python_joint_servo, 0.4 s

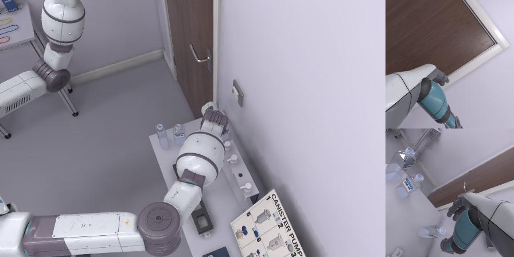R joints 98 44 -102 75 104 -34 -54, 876 -244 173, 39 -15 -91, 35 94 0, 64, tips 21 16 153, 34 100 155, 9 100 154. L joints 76 13 -11 95 46 -66 86, 822 49 769, 30 -96 -1, -95 -30 -2, 119, tips 21 14 152, 30 -130 154, 6 -130 154. Torso joints 556. Camera 312 -804 1458, 31 41 -86, 75 -66 -5
right.servo_j([1.709, 0.770, -1.788, 1.317, 1.813, -0.590, -0.944])
right.gripper.move(0.064)
right.move_thumb(0.021, 0.016, 0.153)
right.move_index(0.034, 0.100, 0.155)
right.move_middle(0.009, 0.100, 0.154)
left.servo_j([1.333, 0.219, -0.190, 1.659, 0.802, -1.149, 1.508])
left.gripper.move(0.119)
left.move_thumb(0.021, 0.014, 0.152)
left.move_index(0.030, -0.130, 0.154)
left.move_middle(0.006, -0.130, 0.154)
torso.move(0.556)

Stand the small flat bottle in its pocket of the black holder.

right.servo_j([1.545, 0.714, -1.550, 1.145, 1.943, -0.734, -1.371])
right.move_middle(0.009, 0.099, 0.155)
left.servo_j([1.333, 0.219, -0.190, 1.660, 0.802, -1.149, 1.508])
left.move_thumb(0.021, 0.013, 0.152)
